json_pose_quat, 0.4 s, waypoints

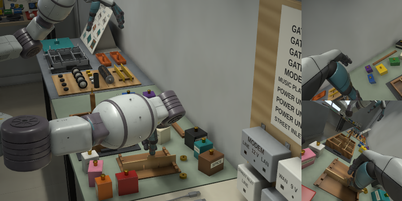R 785 -320 942, 1 11 -99, 5 99 11, 10, tips 21 43 154, 34 73 154, 9 73 155. L 784 275 1232, 0 0 -100, -100 0 0, 119, tips 22 14 152, 34 -129 154, 9 -130 154. Base. Camera 363 -1605 1708, 29 87 -40, 95 -32 -2
{"right": {"position": [0.785, -0.320, 0.942], "rotation": [0.005, 0.026, 0.998, 0.054], "gripper": 0.010, "thumb": [0.021, 0.043, 0.154], "index": [0.034, 0.073, 0.154], "middle": [0.009, 0.073, 0.155]}, "left": {"position": [0.784, 0.275, 1.232], "rotation": [0.000, 0.707, -0.707, 0.000], "gripper": 0.119, "thumb": [0.022, 0.014, 0.152], "index": [0.034, -0.129, 0.154], "middle": [0.009, -0.130, 0.154]}, "base": [0.000, 0.000, 0.000]}

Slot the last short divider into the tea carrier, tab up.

{"right": {"position": [0.786, -0.317, 0.914], "rotation": [0.004, 0.026, 0.998, 0.048]}, "left": {"index": [0.033, -0.130, 0.154]}}
